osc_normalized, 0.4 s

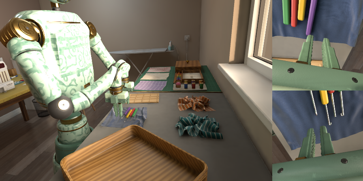R 326 -30 48, 0 -1 -100, 100 -1 0, 12. L 311 128 50, 0 1 -100, -100 2 0, 19. Base. Camera 670 -792 454, -28 90 -33, 96 27 -8

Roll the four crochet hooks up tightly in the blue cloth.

[0.128, 0.077, -0.094, 0.006, -0.011, 0.010, 0.84, 0.110, -0.025, -0.072, 0.000, 0.000, 0.000, 0.66, 0.000, 0.000, 0.000]
